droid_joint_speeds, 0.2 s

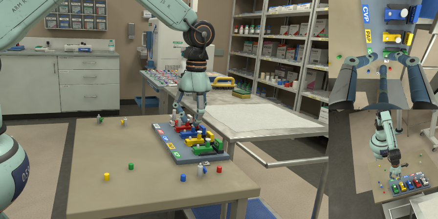R joints 2 35 83 0 55 26, 562 -22 116, 0 0 -100, 88 -47 0, 29, tips 0 -23 146, 20 11 146, -19 12 146. Torso joints 291. Base. Camera 262 -757 374, 26 92 -28, 96 -26 4

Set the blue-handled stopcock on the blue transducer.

[0.33, 0.00, 0.00, 0.07, 0.00, -2.16, 0.79, 0.000, 0.000, 0.000, 0.000, 0.000, 0.000, 0.000, 0.000, 0.000, 0.000, 0.000, 0.000, 0.00]
